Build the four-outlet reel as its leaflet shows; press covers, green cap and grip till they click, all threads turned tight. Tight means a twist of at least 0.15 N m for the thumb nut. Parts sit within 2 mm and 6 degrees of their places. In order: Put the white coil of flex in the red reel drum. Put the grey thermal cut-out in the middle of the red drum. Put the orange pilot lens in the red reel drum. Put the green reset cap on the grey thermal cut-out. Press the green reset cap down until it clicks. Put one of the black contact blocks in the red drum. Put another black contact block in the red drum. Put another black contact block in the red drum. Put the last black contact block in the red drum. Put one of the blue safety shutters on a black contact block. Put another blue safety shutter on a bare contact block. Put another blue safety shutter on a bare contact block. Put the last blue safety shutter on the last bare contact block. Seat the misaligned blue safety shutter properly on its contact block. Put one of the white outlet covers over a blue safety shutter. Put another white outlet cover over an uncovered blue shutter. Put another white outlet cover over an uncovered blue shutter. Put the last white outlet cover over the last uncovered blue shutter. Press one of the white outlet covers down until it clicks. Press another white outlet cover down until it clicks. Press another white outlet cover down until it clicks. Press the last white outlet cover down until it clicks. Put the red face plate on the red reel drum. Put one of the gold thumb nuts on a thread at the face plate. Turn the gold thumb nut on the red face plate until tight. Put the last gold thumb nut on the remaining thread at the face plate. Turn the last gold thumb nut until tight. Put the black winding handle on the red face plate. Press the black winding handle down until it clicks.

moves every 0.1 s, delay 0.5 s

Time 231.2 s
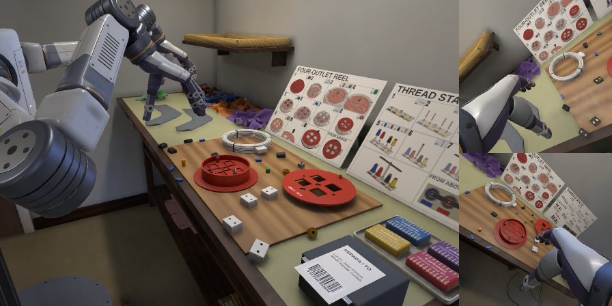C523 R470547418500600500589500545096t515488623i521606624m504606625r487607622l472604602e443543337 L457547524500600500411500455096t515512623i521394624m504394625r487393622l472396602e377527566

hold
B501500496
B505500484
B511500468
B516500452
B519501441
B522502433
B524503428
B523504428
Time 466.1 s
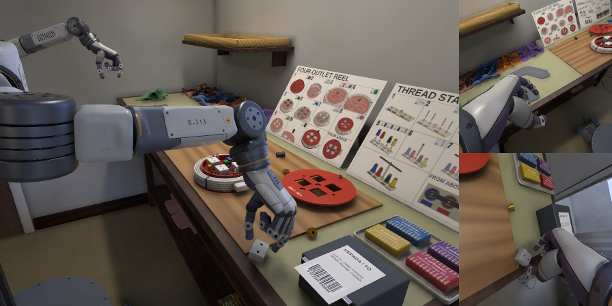C523 R517597369472594482589519459023t515521624i515573625m506543574r490540566l479539559e444531336 L382550567510593464405498469027t515486624i521423625m506466576r491468567l480466561e277530563

hold
Rt500504500i500495500
hold
Rt500504501i500495500
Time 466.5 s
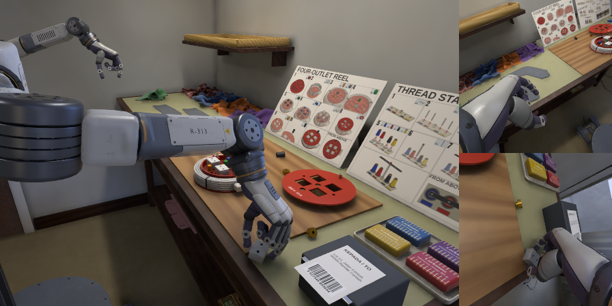C523 R517602369472594482589519459023t515521624i515573625m506543574r490540566l479539559e444532337 L382550567510593464405498469027t515486624i521423625m506466576r491468567l480466561e277530563

Rt500503501i500494500
Rt500504500i500494500
Rt500506500i500494500
Rt501506499i501495499
Rt501513496i502488496m500500497r500500498l500501498
Rt502520494i503481493r500500497l501500497
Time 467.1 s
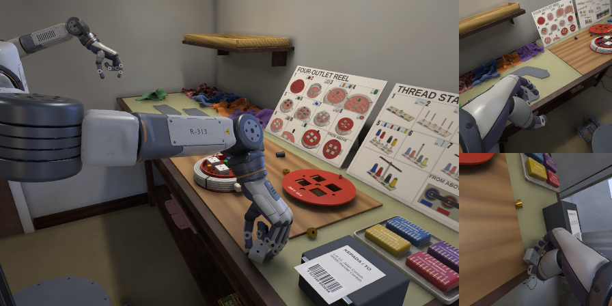C523 R517601369472594482589519459017t515525624i515569626m506543574r490540566l479539559e444532337 L382550567510593464405498469027t515486624i521423625m506466576r491468567l480466561e277530563

Rt502521493i503480493m500500497
R500499500i503480493m500500497r500500497l501500497
R500492500m500500497r500500497
R500483500m500500497l500500498
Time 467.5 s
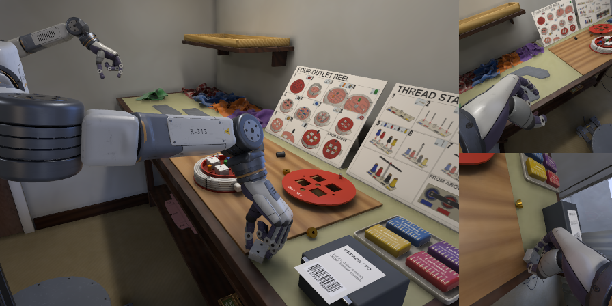C523 R517601369472594482589519459014t515526625i515566626m506543574r490540566l479539559e444532337 L382550567510593464405498469027t515486624i521423625m506466576r491468567l480466561e277530563

R500471499m500500497r499500497l500500498
R500462501500499500500
R498460512499496500500m500500497r500500497l500501498
R496466527499492499500e505490506
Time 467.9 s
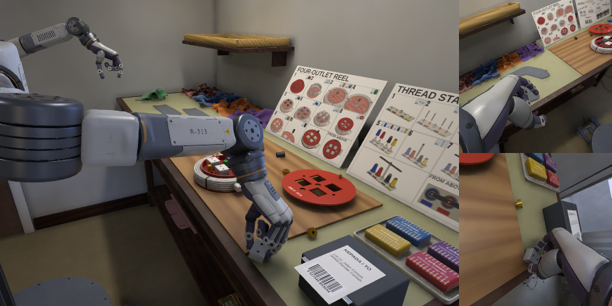C523 R517601369472594482589519458012t515527624i515565625m507544570r491540562l480539556e444532337 L382550567510593464405498469027t515486624i521423625m506466576r491468567l480466561e277530563

R493479543498488498500m500500497r500501498l500501498e509487511
R491491552498486497500
R489499556497484497500
R489501557498484497500m500501499r500501499l500501499
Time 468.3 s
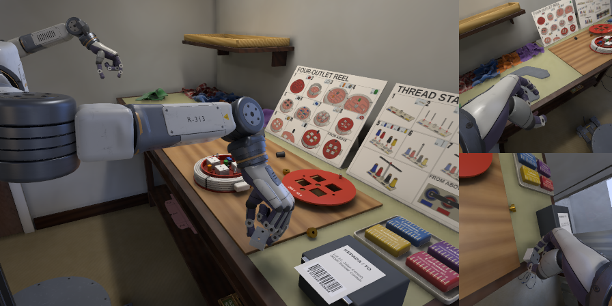C523 R517590369472594482589519459012t515527624i515565625m507544567r490540559l479539554e443530336 L382550567510593464405498469027t515486624i521423625m506466576r491468567l480466561e277530563

R489501556498484497500
R489500557498484496500
R489500557498484496500r499502499e518489529
R489500557498484497500e518488532
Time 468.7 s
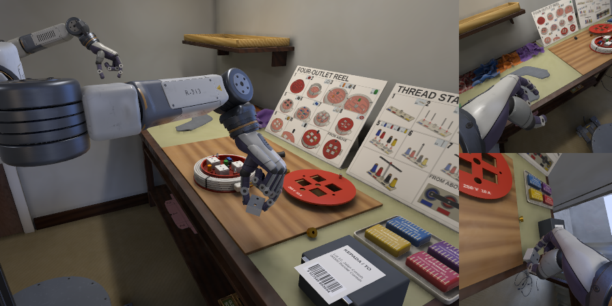C523 R514582386479595476595515474012t515527624i515565625m507544564r490541557l479541552e448526341 L382550567510593464405498469027t515486624i521423625m506466576r491468567l480466561e277531563

R489500556498484497500e517489534
R489500556498484497500e516492535
R489500556498484496500e515493537
R489500557498484496500e514493539
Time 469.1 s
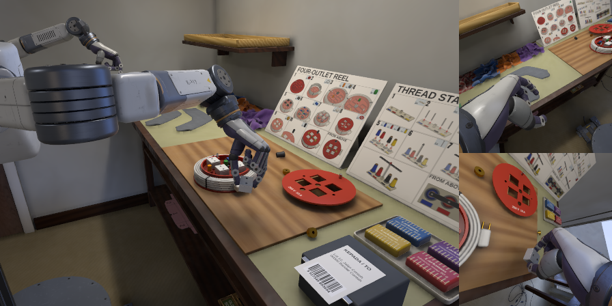C523 R510582408490594469599509495013t515527624i515565625m507545563r490542556l478541551e455523351 L382550567510593464405498469027t515486624i521423625m506466576r491468567l480466561e277530563

R489501556498484496500e512494540
R490501555498484497500e510495539
R490503551498485497500e508497537
R491507544498487497500
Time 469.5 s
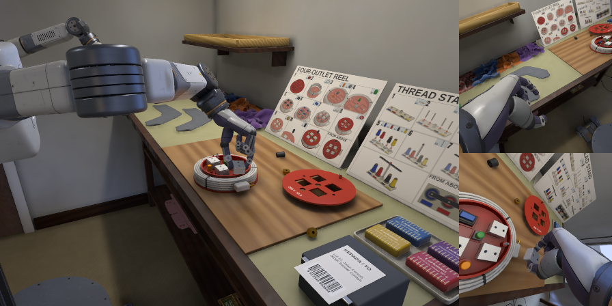C523 R507582429501594465599505516013t515527624i515565625m507545563r490543556l478542551e461519365 L382550567510593464405498469027t515486624i521423625m506466576r491468567l480466561e277530563

R494514528499492498500
R498517513500496499500
R500513502
hold
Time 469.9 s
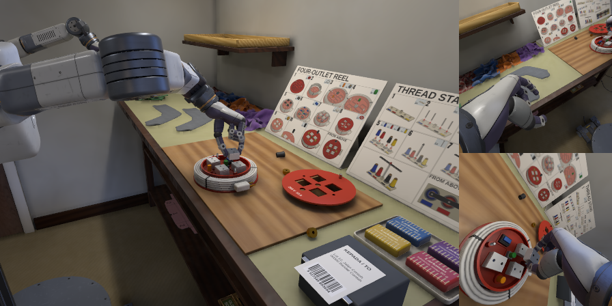C523 R503583451513592463593502537013t515527624i515565625m507545563r490543556l478542551e465517381 L382550567510593464405498469027t515486624i521423625m506466576r491468567l480466561e277530563

hold
hold
hold
hold
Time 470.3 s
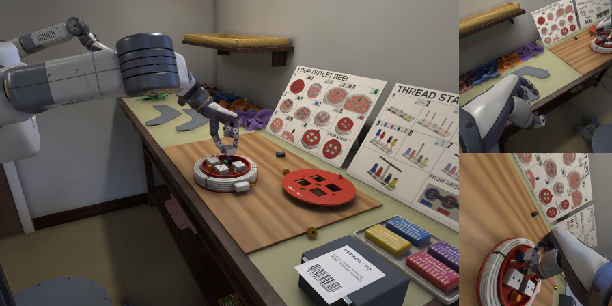C523 R501588461519591463589500546013t515527624i515565625m507545563r490543556l478542551e467520387 L382550568510593464405498469027t515486624i521423625m506466576r491468567l480466561e277530563

R499503500499500495500
R497506501498501489500
R495508501496501486500
R495508501496501486500
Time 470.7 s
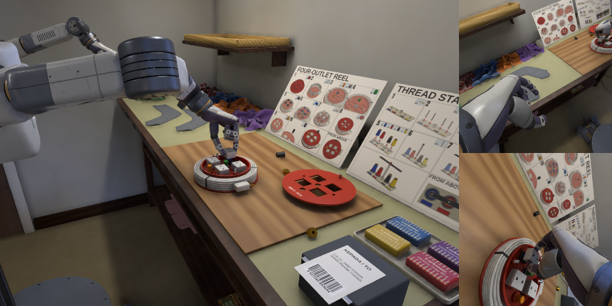C523 R501588461519591464589500546013t515527624i515565625m507545563r490543556l478542551e467520387 L382550567510593464405498469027t515486624i521423625m506466576r491468567l480466561e277530563

R497506501
R498505501499500496500
R501503500
hold
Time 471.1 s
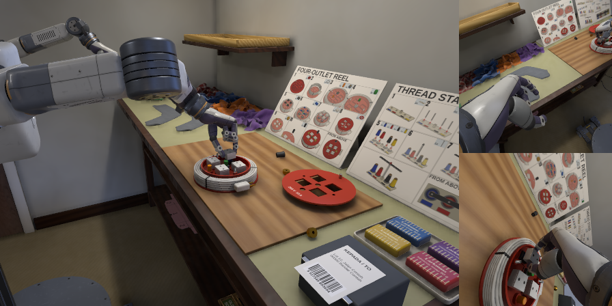C523 R501590461529588461589491545013t515527624i515565625m507545563r490543556l478542551e467521390 L382550567510593464405498469027t515486624i521423625m506466576r491468567l480466561e277530563

R502501499
R502501499
R503501499501500502500
R502502500501500504500e500498497
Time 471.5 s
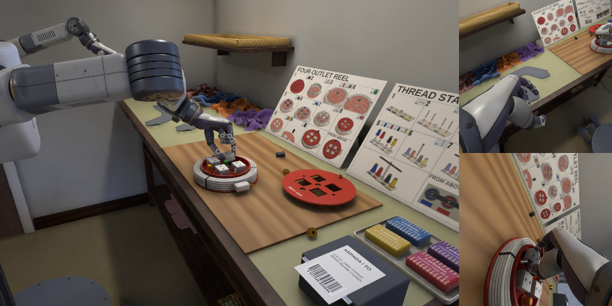C523 R500592461536584459588485545013t515527624i515565625m507545563r490543556l478542551e468522393 L382550567510593464405498469027t515486624i521423625m506466576r491468567l480466561e277530563

R502502500502500508500e499496495
R502501500502500510500
R502502499502500511500
R502501500502500509500
